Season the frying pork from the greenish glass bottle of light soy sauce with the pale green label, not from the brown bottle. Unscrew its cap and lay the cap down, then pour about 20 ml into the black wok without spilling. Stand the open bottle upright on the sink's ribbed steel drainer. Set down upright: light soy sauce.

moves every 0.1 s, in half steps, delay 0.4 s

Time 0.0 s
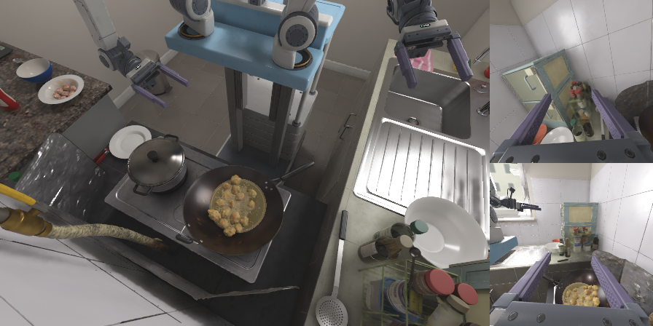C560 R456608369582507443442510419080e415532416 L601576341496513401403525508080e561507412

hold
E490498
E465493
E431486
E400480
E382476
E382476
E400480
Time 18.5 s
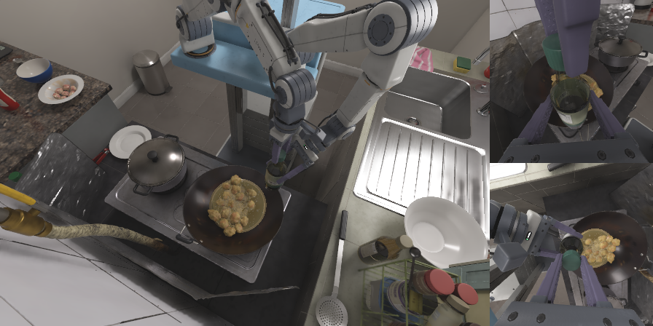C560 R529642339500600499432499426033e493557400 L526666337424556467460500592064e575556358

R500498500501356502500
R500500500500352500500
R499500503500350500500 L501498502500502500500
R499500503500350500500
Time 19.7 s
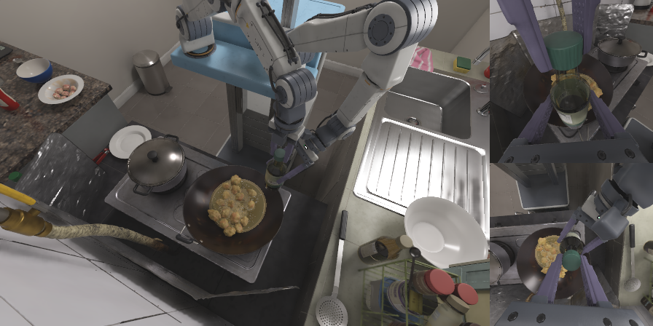C560 R529641339500600499586500449033e493557400 L526666337424556467461500592064e575556358

R499498503501352502500
R499498503501350502500
R498500501501350502500
R498500501501350502500
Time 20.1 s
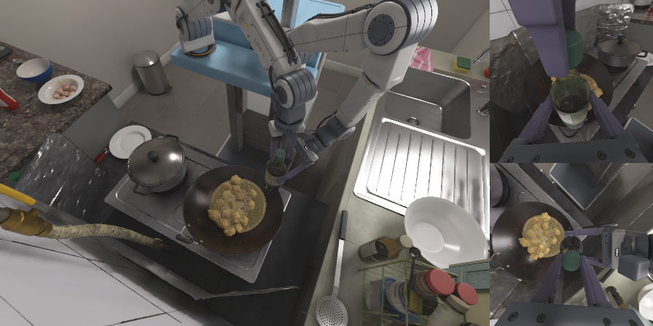C560 R529641339500600499593500538033e493557400 L526666337424556467461500592064e575556358

R498500501501350502500
R498500501501350502500
R498500501499350503500
R498500501499350503500
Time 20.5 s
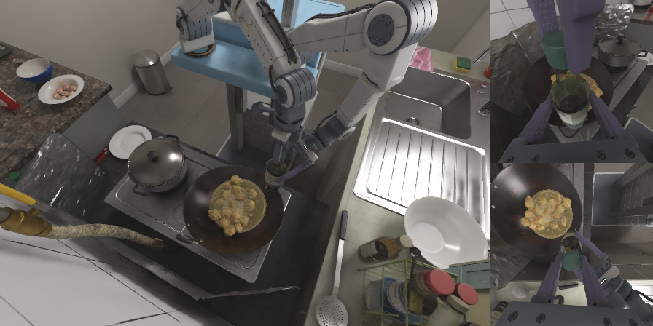C560 R529641339500600499545500589033e493557400 L526666337424556467461500592064e575556358

R498500501501350502500
R498500501501350502500
R500500500501350502500
R500500500500350500500
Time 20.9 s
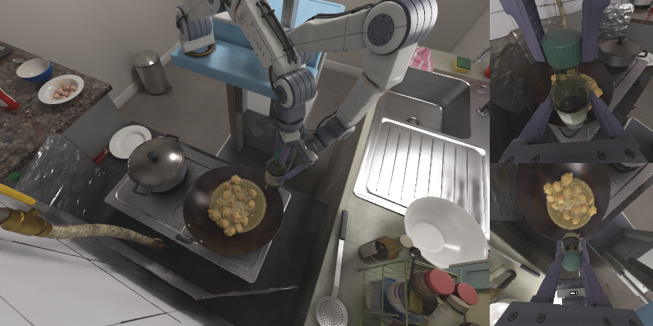C560 R529641339500600499456501590033e493557400 L526666337424556467461500592064e574556358

R500498500500358500500
R500494500500396500500
R500488500
hold
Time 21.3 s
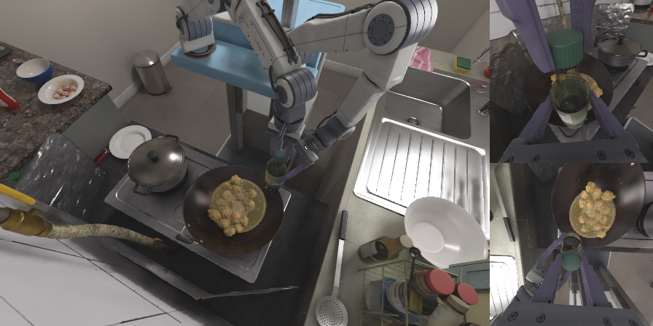C560 R529641339500600500408500539033e493557400 L526666337424556467461500592064e574556358

R500492500
hold
hold
hold
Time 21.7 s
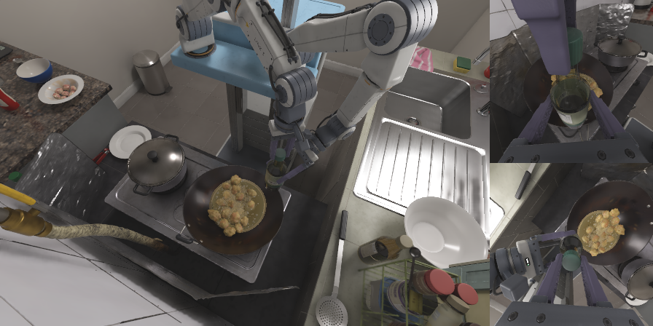C560 R529640339500600500403500478033e493557400 L526666337424556467461500592064e575556358

R492484501500502500500
R478468503500506500500 L500498500500498500500
R445458506500518500500
R409460512500528500500
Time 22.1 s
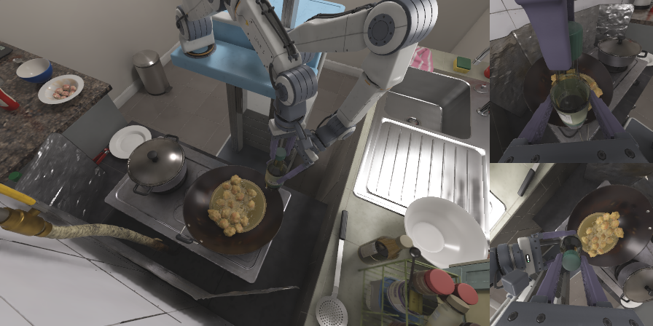C560 R529639339500600500403500475033e493556400 L526665337424556467461500592064e575556358

R384476514500538500500
R368490515500544500500
R360500518501546502500
R357504519501548502500
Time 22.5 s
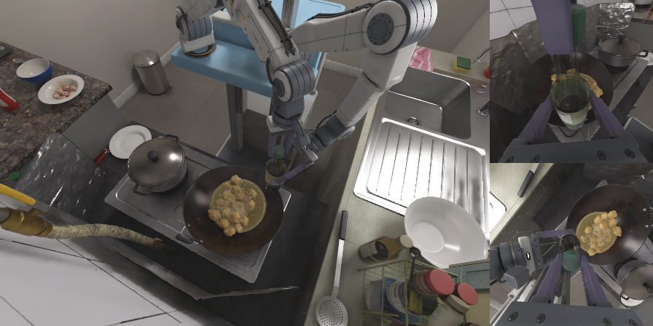C560 R526636339500600499403500478033e491554401 L526665337424556467460500592064e574556358

R358508523501548502500
R359512527500548500500
R362518534500548500500
R365522544500548500500
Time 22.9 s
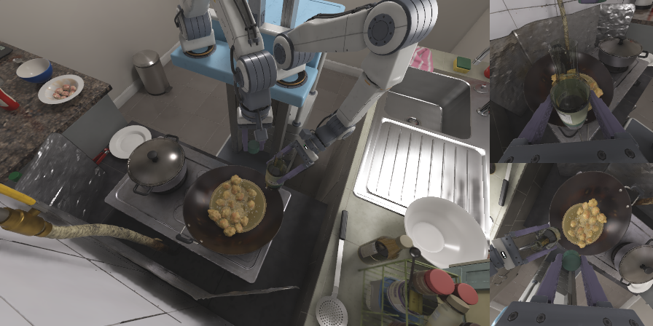C560 R504633341500600499400500503033e478543406 L526666337424556467460500592064e575556358

R367526551501548502500
R369530557501548502500
R370530559501548502500
R373532560500548500500
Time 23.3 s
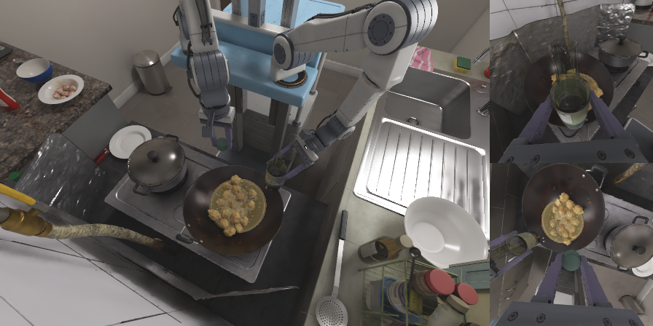C560 R484635345500600499403500526033e470539409 L526666337424556467460500592064e575556358

R373532562500548500500
R373532560500548500500
R373532560501548502500
R373530560501548502500
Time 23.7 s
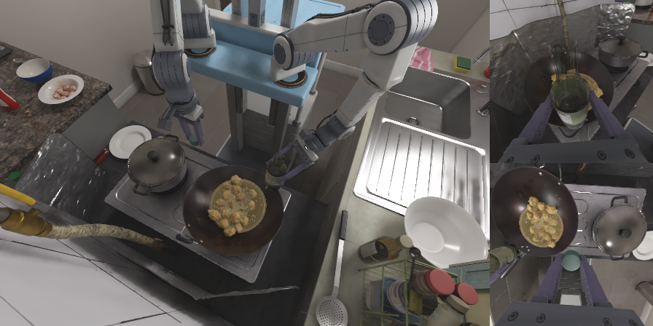C560 R463640353500600500414500550033e461535414 L526666337424556467460500592064e575556358

R373530560501548502500
R373532560501548502500
R373534556501548502500
R374538553500548500500
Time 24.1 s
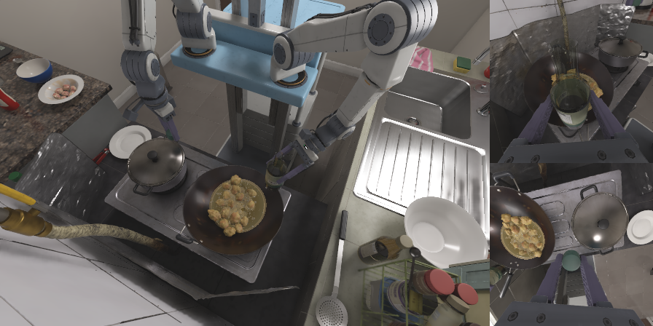C560 R442645362500600499430501572033e452533418 L526666337424556467460500592064e575556358

R378540546500548500500
R380544539500550500500
R383546534501550502500
R382548532501550502500
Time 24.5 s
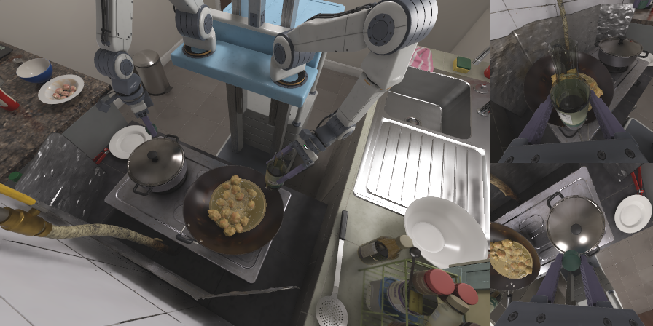C560 R422650372500600500451500587033e443534419 L526666337424556467460500592064e575556358

R384548531501550502500
R384548531501550502500
R384548531501550502500
R383550529500548500500 L500498500
